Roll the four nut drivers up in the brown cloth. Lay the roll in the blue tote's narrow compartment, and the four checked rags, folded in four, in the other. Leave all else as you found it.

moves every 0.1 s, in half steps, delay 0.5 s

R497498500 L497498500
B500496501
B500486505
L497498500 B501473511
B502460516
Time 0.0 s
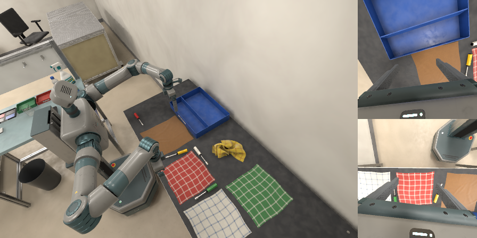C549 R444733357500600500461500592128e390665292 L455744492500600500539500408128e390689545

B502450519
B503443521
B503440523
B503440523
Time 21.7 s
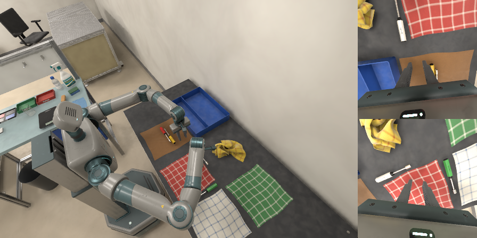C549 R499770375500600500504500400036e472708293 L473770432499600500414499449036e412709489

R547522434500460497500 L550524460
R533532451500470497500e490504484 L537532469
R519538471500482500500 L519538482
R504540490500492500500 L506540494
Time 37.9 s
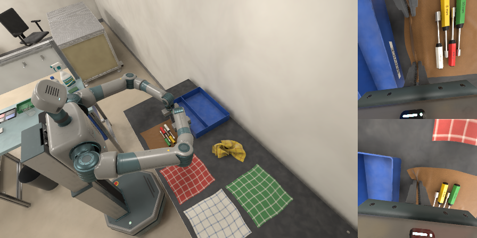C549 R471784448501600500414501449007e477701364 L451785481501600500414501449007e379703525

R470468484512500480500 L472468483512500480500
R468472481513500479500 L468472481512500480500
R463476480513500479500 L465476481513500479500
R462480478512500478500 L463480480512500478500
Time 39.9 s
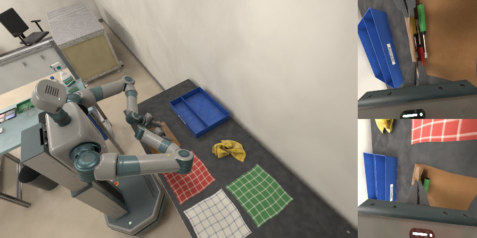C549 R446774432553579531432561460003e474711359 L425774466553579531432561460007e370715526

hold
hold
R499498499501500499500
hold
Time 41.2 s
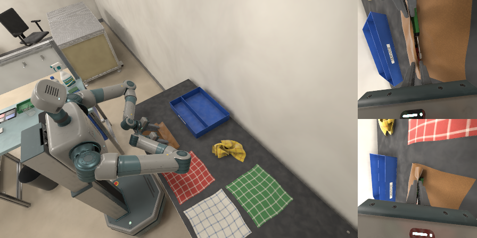C549 R441776430558574534436567462017e472716361 L421776464557575534436567462016e371719524

R455490474486500525505e511472503 L456490473484500527506e504484504
R454500473481500532500e517454503 L454500473481500532500e508468509
R455506474478500535506e521444502 L455506474481500535506e510454516
R459510475478500538500e520452489 L458510477478500538500e503456517
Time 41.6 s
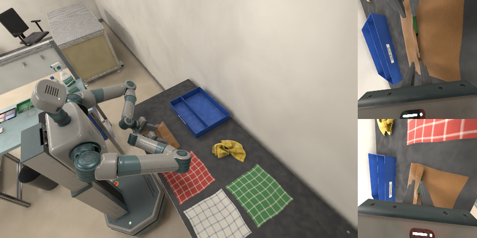C549 R437772427553579532432562460024e472715362 L417772461553579531433562460023e371719524

R462512478477500539505 L462512478478500538505e494466520
R462514478478500538500 L462516478477500539500e484482518
R462518478478500538500 L463516480478500538500
R465524481481500532500 L469524483481500532500
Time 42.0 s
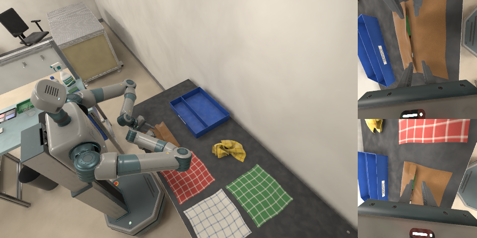C549 R430772423540588524424547455035e474709363 L410772457540589523424547455035e373715525

R472532486486500528500 L473530487484500527500
R476536490488500522500 L480538491487500521500
R480538491490500518500 L483538494490500518500
R483532494491500514500 L487532496491500514500
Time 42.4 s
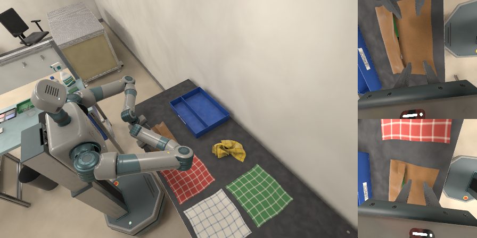C549 R424775420519597511416522450040e476705360 L404775453519598511416522451040e371710528

R487526496494500511500 L490524496493500510500
R492514497 L494514497
L496506499
hold
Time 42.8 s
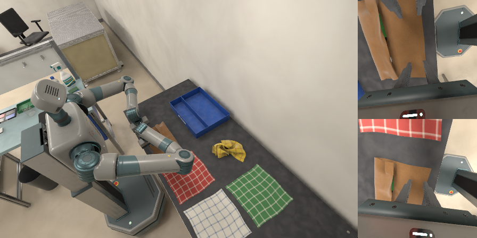C549 R420781418505600503414505449040e476708356 L400781452505600503414505449040e368712529

hold
hold
R506488503500500500496 L504488501500500500496
R513476507500500500488 L513476507500500500490
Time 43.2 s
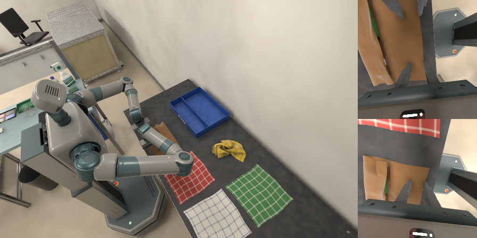C549 R418784417500600500414500449040e475710356 L399784451500600500414500449040e366714529

R528462514 L528462514500500500492
R539458523500500500494 L544456522501500501492
R553460535 L563460528
R560468545500500500494 L580466531500500500494
R564478549 L590476535
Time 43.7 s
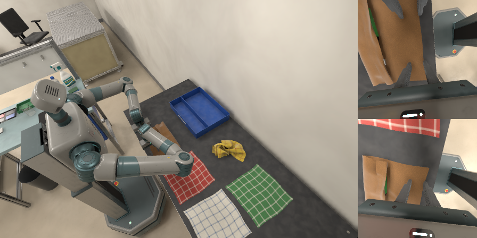C549 R419783417500600500414500449028e476709356 L399784451500600499414500449030e366713530

R564484552501500499497 L593482535501500499497
R562490546 L586492534501500499500
R559496540 L576498532
R552506533 L559508529
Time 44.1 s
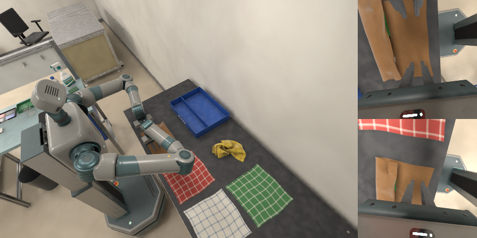C549 R426777422499600500414499449016e478703356 L408777456499600500414500449016e369707530

R542516526 L545516526
R531520517 L532518519
R522516512 L521516513
R513510507 L511510506
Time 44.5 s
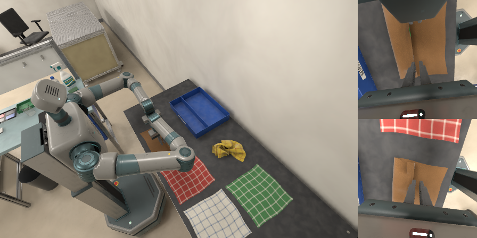C549 R437775431499600500414499449013e478699358 L423775462499600500414500449013e373703529

hold
hold
R499498499
hold
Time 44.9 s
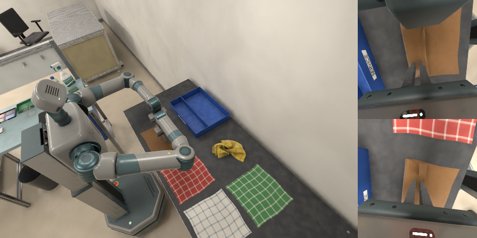C549 R444777435499600500414499449013e478700358 L431777466500600500414500449013e374704528

hold
hold
R499500499 L499500499
R499502499
R499504499 L499502499
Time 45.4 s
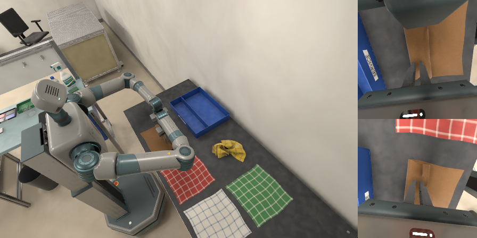C549 R445778436500600500414500449013e478701358 L432778467500600500414500449013e374704528

L499502499
R499502499 L499504499
R497502500
L499502499
L499502499
hold
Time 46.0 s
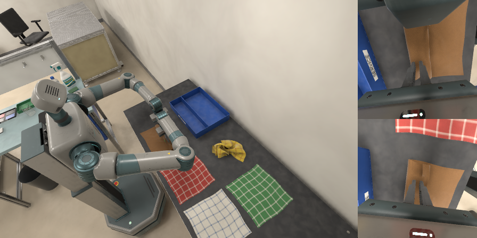C549 R445779436500600500414500449013e478701358 L432779467500600500414500449013e374704528

R493500496 L493504496
R487500493 L487504493
R483500488 L482502490
R480500488 L478502488
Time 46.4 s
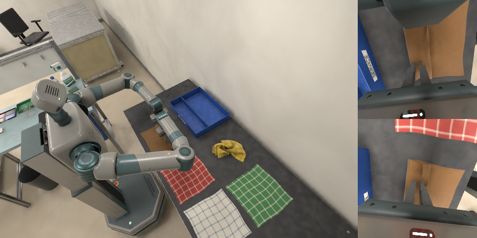C549 R445779436500600500414500449013e478701358 L432779467500600500414500449013e374705528

R480502488 L478502488
R480502488 L478502488
R480502488 L478502488
R479500487 L479502490
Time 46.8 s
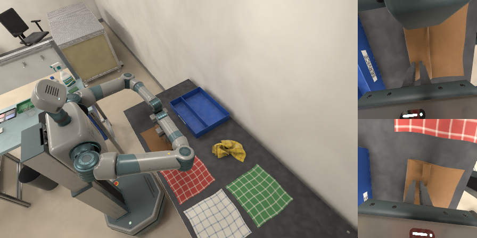C549 R444779436500600500414500449013e478701358 L432780466500600500414500449013e374705528

R480502488 L479502490
R480502488 L480502488
R480502488 L480502488
R480502488 L480502488
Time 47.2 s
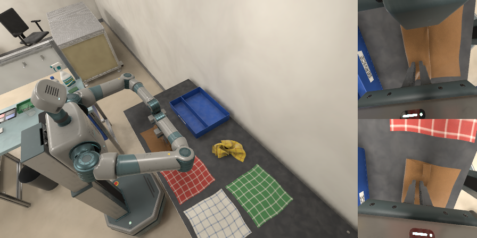C549 R441779434500600500414500449013e478702358 L428780464500600500414500449013e373706528

R480500488 L478502488
R480500488 L478500488
R480500488 L478502488
R480500488 L480502488
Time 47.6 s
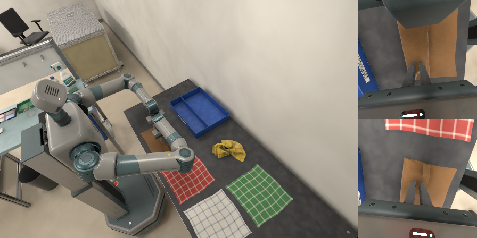C549 R438779432500600501414500449013e477703357 L425780463500600500414500449013e372706529

hold
hold
hold
L496500499
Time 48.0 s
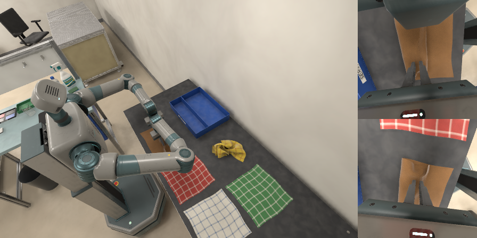C549 R435780430500600500414500449013e477704357 L422780461500600500414501449013e372707529

hold
R497500497
R493502496 L490502496
R487502493 L485502493
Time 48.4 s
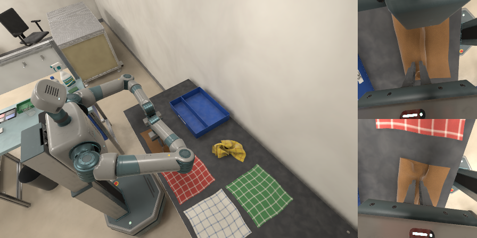C549 R433780429500600500414500449013e477704357 L421780460500600500414501449013e372707529

R482502490 L482502490
R480502488 L480500488
R480502488 L480502488
R480502488 L480502488
R480502488 L480502488
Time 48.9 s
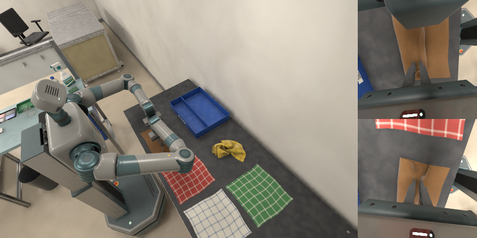C549 R433780429500600500414500449013e477704357 L420780460500600500414500449013e371708529

R479502487 L479502490
R480502488 L479502490
R480502488 L479502490
R480500488 L480502488
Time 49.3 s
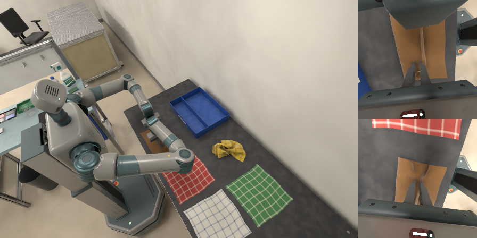C549 R430780427500600501414501449013e477705357 L417780458500600500414501449013e371708529

R482502490 L482502490
R486502491 L486502491
hold
L494502497
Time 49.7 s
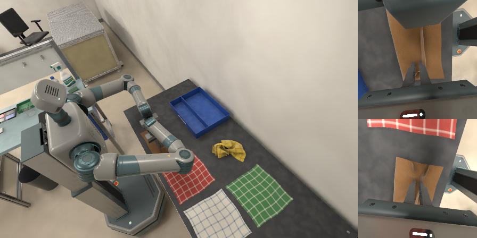C549 R427780425500600501414500449013e477706357 L414780456501600500414501449013e371709529

hold
hold
hold
hold
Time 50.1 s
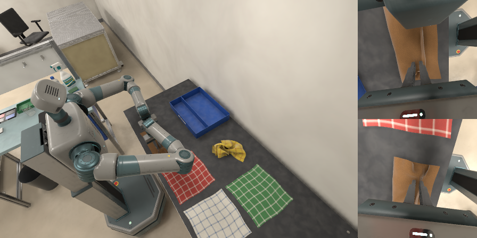C549 R425780424500600501414500449013e476707357 L412780455501600500414501449013e371710528

hold
hold
hold
hold
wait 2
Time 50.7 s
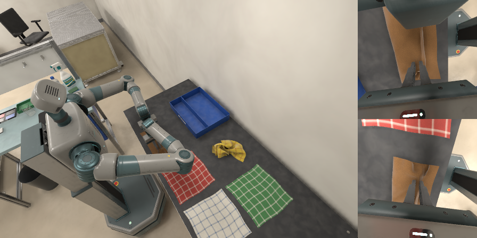C549 R425780424500600500414500449013e476707357 L412780455500600500414500449013e371710528

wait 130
R500496500 L499498501
R501492501 L501492501
R503486503 L503488503
R503484503 L503484503
R503482503 L501484501
R503484500 L501484501
L503488500
hold
R500498500
hold
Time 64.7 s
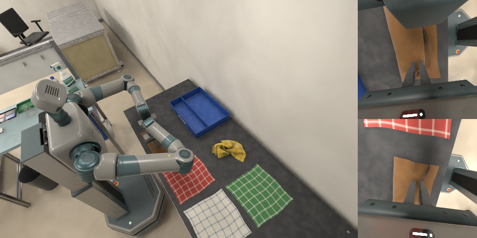C549 R425778424500600500414500449013e477705357 L412778455500600500414500449013e371709529

hold
R497500500 L499500499
R499506499 L496506499
R499512499 L494512497
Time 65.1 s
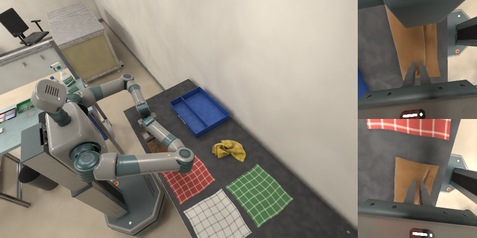C549 R426776425500600500414500449013e477704357 L413776455500600500414500449013e371708529

R499516499 L493516496
R499518499 L493516496
R499514499 L494512497
R499508499 L496508499
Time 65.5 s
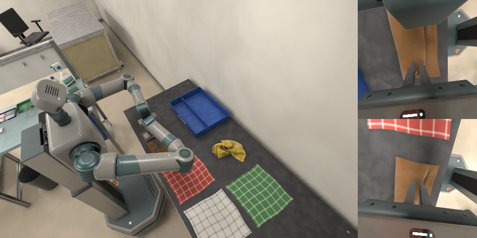C549 R426776425500600500414500449013e477704357 L413777455500600500414500449013e371708529

R499504499 L499504499
R499502499 L499504499
hold
R500502500 L500502500
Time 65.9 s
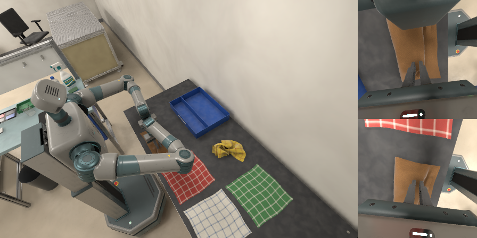C549 R426780425500600500414500449013e476706357 L412779455500600500414500449013e371710528

R507502504 L507502504
R515500510 L514502509
R522500514 L521502513
R525500514 L525502514
R525500514 L527502516
